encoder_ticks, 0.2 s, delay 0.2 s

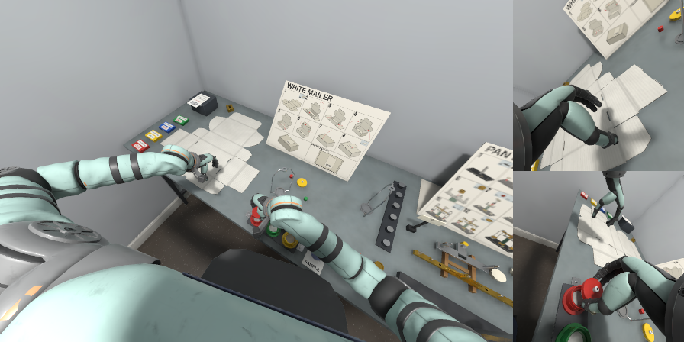R joints 26 9 -58 108 39 -89 57, 314 96 82, -7 7 -100, 73 68 0, 35, tips 13 14 104, 18 63 105, 3 62 105. L joints 19 74 -43 120 47 -58 72, 410 317 103, 0 -1 -100, -100 10 0, 53, tips 12 -6 105, 18 -72 105, 3 -72 105. Torso joints 317. Base. Head 17 52. Camera 92 24 656, 55 18 -82, 29 -96 -2
2348,2155,1393,3282,2487,1034,2692,35,13,14,104,18,63,105,3,62,105,2265,2893,1560,3409,2584,1392,2864,53,12,-6,105,18,-72,105,3,-72,105,317,0,0,2048,2243,2635

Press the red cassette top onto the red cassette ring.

2339,2158,1376,3248,2454,1089,2676,20,15,37,99,17,47,101,4,54,102,2265,2893,1560,3409,2584,1392,2864,53,12,-6,105,18,-72,106,3,-73,105,317,0,0,2048,2243,2635
